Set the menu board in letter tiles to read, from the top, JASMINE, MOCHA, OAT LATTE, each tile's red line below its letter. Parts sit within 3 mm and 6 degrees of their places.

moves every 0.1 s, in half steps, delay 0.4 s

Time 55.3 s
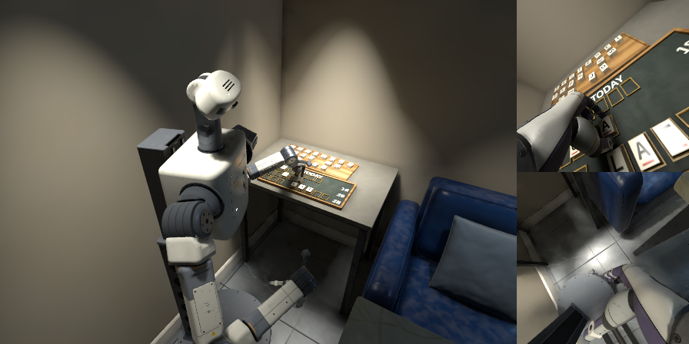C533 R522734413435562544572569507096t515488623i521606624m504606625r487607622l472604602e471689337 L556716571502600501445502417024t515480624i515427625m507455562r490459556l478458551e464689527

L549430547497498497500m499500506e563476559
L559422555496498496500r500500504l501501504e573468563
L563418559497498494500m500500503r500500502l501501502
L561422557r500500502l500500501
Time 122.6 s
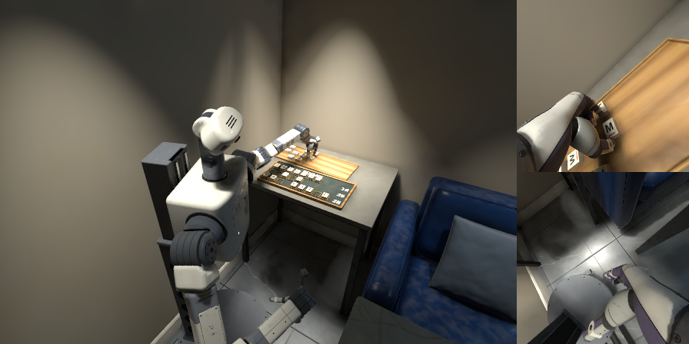C533 R522758413435562544572569507096t515488623i521606624m504606625r487607622l472604602e471714337 L582714632501600502431502428027t515482624i515424625m507456574r490460566l479461559e501679563

L499522501t500495500i500505500
L500522500
L500512500i500505500
L500504500t500496500i500505500
Li500505500
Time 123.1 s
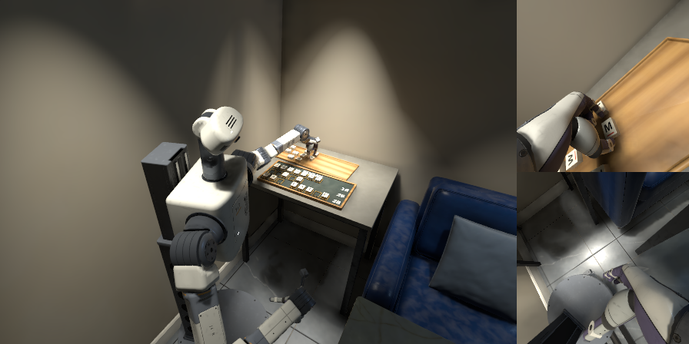C533 R522758413435562544572569507096t515488623i521606624m504606625r487607622l472604602e471714337 L582717632502600502431502428026t515482624i515425625m507456574r490460566l479461559e501679562

Lt500501500i500501500
L500496500t500496499i501506499m500500499r500500499
L500478500t501490498i502511497m500500497r500500497l500500498
L499458499500498500500t501485497i502515496
L485454490500496500500i502513497m500500497r500500497l501500497
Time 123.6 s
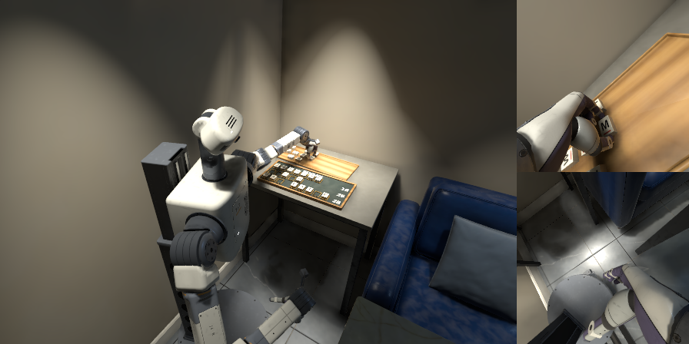C533 R522758413435562544572569507096t515488623i521606624m504606625r487607622l472604602e471714337 L582718632502600502431503428020t515478624i515429626m507456574r490460566l479461559e501680562

L466466480500494500500t501485497i501513497m500500497r500500497
L443480467500494500500m500500497l501499498
L427486459499494499500m500500497r500500497l500500498
L412490452m500500497l500500498
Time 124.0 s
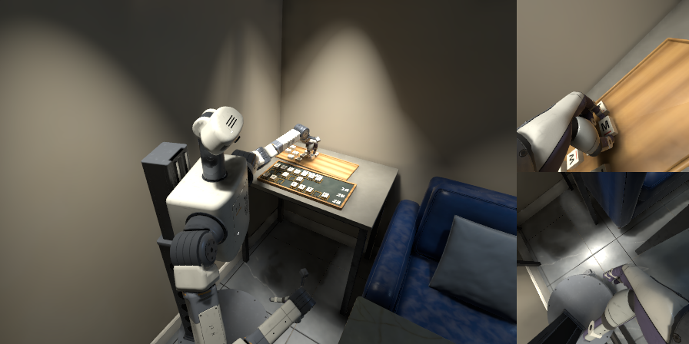C533 R522758413435562544572569507096t515488623i521606624m504606625r487607622l472604602e471714337 L582713632502600502431503427018t515477624i515431625m507456571r490460564l479460557e501679563

L406492449499496501500m500500497r500500497l500500498
L403494446499494501500
L405496445499494501500m500500497r500499498l500499498
L405498445499494501500e423536458
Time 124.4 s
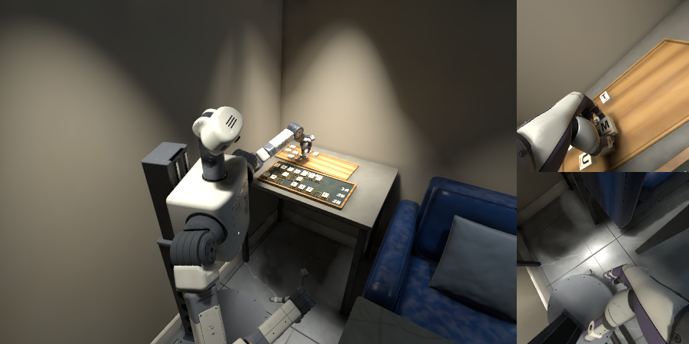C533 R522758413435562544572569507096t515488623i521606624m504606625r487607622l472604602e471714337 L568708624503600502434503425018t515477624i515431625m507456567r490460560l479460554e487688559

L405500445499494501500e423530455
L405502445m500499499r500499499l500499499
L405506445499496501500
L412508449499496501500
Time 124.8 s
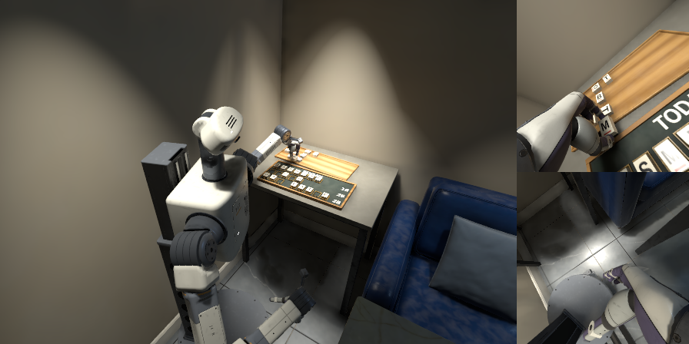C533 R522758413435562544572569507096t515488623i521606624m504606625r487607622l472604602e471714337 L548707613502600503438503422018t515477624i514431625m507456564r490460558l479459552e472697551

L419510454499494501500r499499499
L436516462497494500500
L452522471
L473526484500496500500
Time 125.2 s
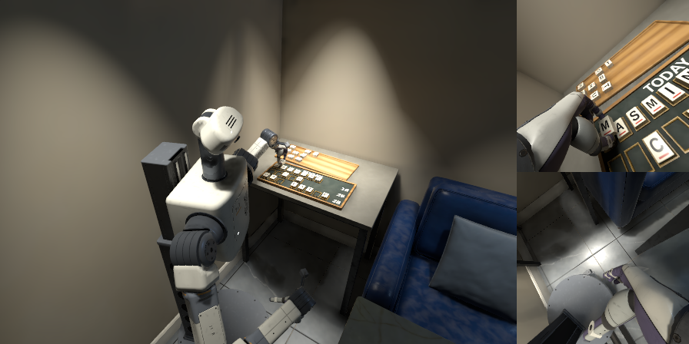C533 R522758413435562544572569507096t515488623i521606624m504606625r487607622l472604602e471713337 L529707602502600503441503420018t515477624i514431625m507455563r490459557l478458551e457703539

L490526493
L501518499499498501500
hold
hold
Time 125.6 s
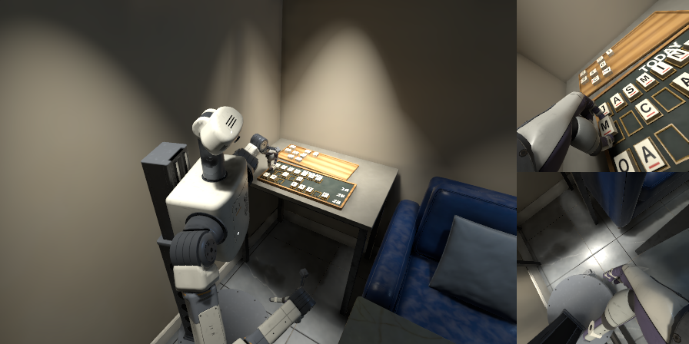C533 R522758413435562544572569507096t515488623i521606624m504606625r487607622l472604602e471713337 L519711596502600502443503418018t515477624i514431625m507455563r490458556l478458551e450706530

hold
hold
L500506500
L499512501501502499500t501489498i502510498r500499499
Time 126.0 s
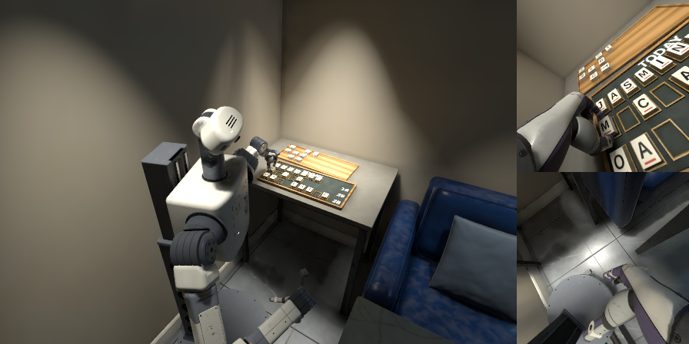C533 R522758413435562544572569507096t515488623i521606624m504606625r487607622l472604602e471713337 L519713596501600502444502417018t515477624i514431625m507455563r490458556l478458551e450707529

L499514501t500496499i500504499r500499500
L500512500t500501500i500499500r500501500
Lt500503500i500497500r500501500
L500500500500502500500t500505500i500495500
L500480500503510500500t500505500i500494500m500501505r500500503l501502502
L500464500506522500500t500503500i500496500m500502507r500501504l501503503
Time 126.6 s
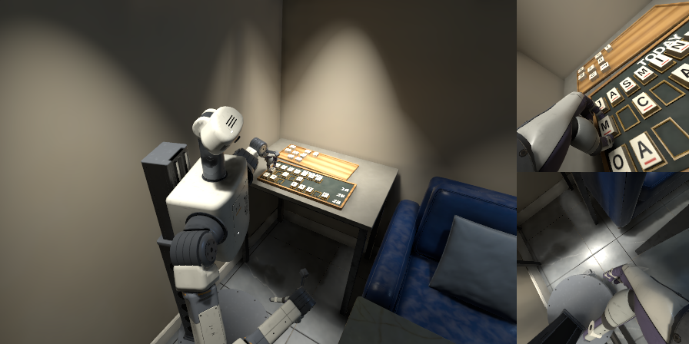C533 R522758413435562544572569507096t515488623i521606624m504606625r487607622l472604602e471713337 L519715596502600502443503418019t515477624i514430625m507455563r490457556l478458551e450707527

L507462504508532500500m500501509r500501508l500502506
L517472512510536502500l500501504
L527484519510538502500m499499504
L534490526511540500500r500500502l501500502
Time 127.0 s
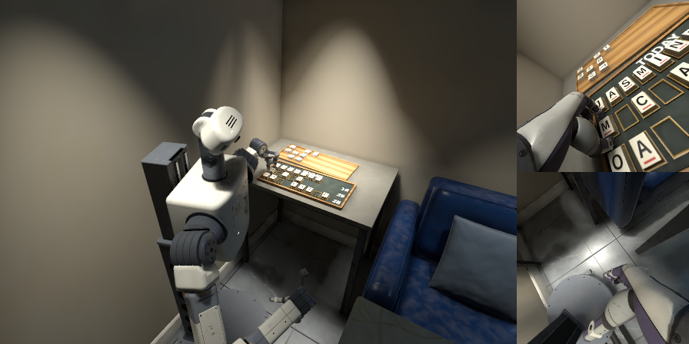C533 R522758413435562544572569507096t515488623i521606624m504606625r487607622l472604602e471713337 L519714596502600504440504420027t515482624i514425625m507456565r490459558l479459552e448706529

L539492529511540500500r500500502
L543492530511540500500m500500501
L543494530511540500500l500500502
L543496533511540500500
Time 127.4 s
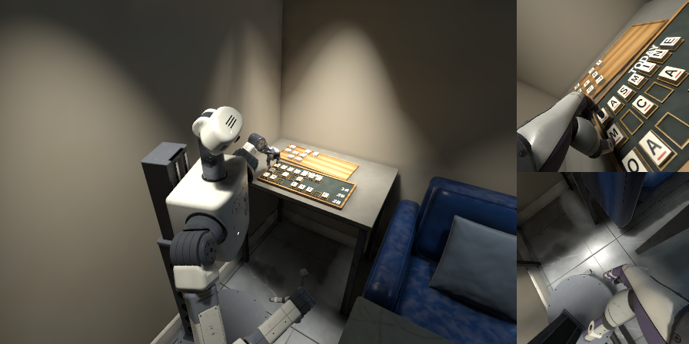C533 R522758413435562544572569507096t515488623i521606624m504606625r487607622l472604602e471713337 L523709598502600510422508438028t515483624i515424625m506456573r490460564l478461557e448701535

L543498533511540500500l500500501
L542500532511540500500
L542500532511540500500
L542500532511538500500
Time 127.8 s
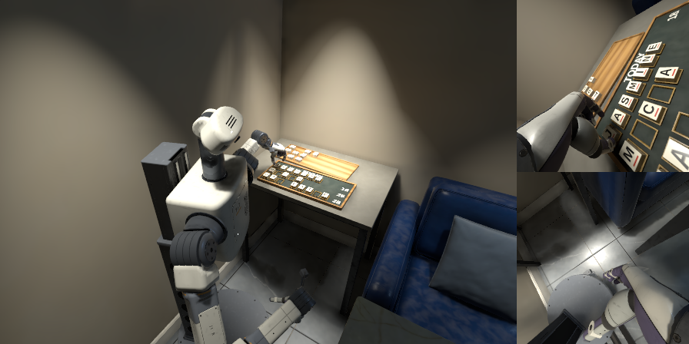C533 R522758413435562544572569507096t515488623i521606624m504606625r487607622l472604602e471713337 L530707604505599516409511460028t515483624i515423625m506456574r490460566l479461559e450698541

L543500533511538500500
L543502533511540500500
L543504533511540500500
L543506533513540502500
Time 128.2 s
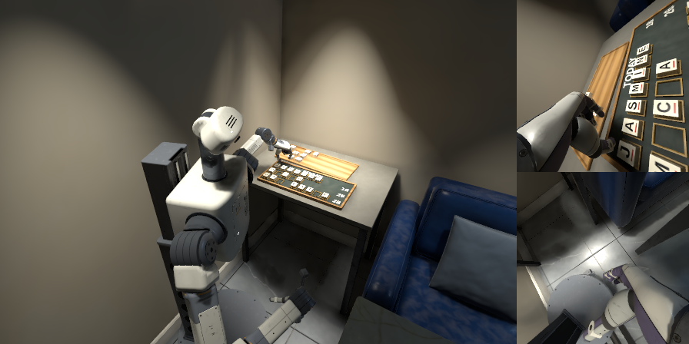C533 R522758413435562544572569507096t515488623i521606624m504606625r487607622l472604602e471713337 L540707612510597522401512492028t515483624i515423625m506456574r490460566l479461560e458691551

L542506532513540502500
L542508532511540500500
L539508532511540500500
L536512529511540503500
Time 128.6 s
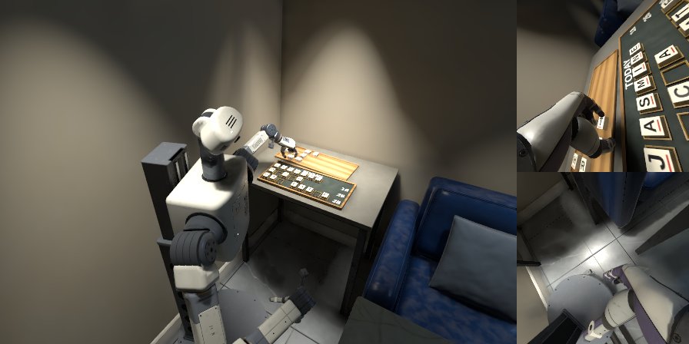C533 R522758413435562544572569507096t515488623i521606624m504606625r487607622l472604602e471713337 L549708619517595525403512520028t515483624i515423625m506456574r490460566l479461560e468686558

L529514524513540502500
L521520519511538500500
L510524510508534500500
L504524504507526502500
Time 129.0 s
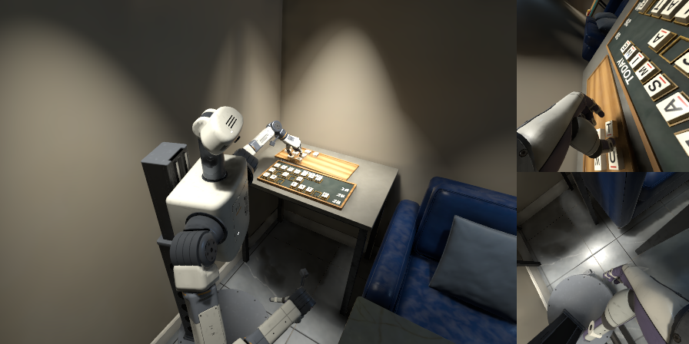C533 R522758413435562544572569507096t515488623i521606624m504606625r487607622l472604602e471713337 L558709626523593527412508547028t515483624i515423625m506456574r490460566l479461560e480678565

L500516500
L500506500503504500500
hold
hold
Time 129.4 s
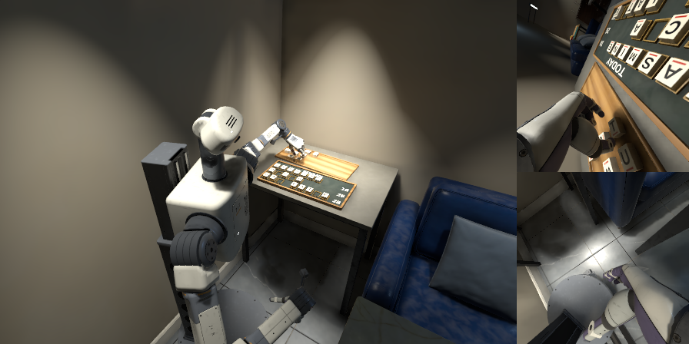C533 R522758413435562544572569507096t515488623i521606624m504606625r487607622l472604602e471713337 L561713629529592527426504568028t515483624i515423625m506456574r490460566l479461560e490672567

hold
L500512500
L500520500501500499500t500494500i500506500
L500522500t500498500i501502500
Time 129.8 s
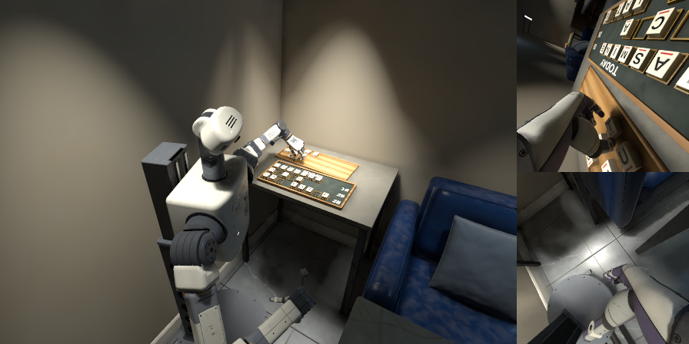C533 R522758413435562544572569507096t515488623i521606624m504606625r487607622l472604602e471713337 L561715629530591527429502570028t515483624i515423625m506456574r490460566l479461560e490672567

L500512500t500493499i501507499m500500499r500500498l500500499
Lt500496500i500505500m500500501r500500499l501500500
Li500504500r500501500
Lt500499500i500501500m500500501r500500501
L501498501500498500500t501494499i501506499m500500498r500500499l500500499
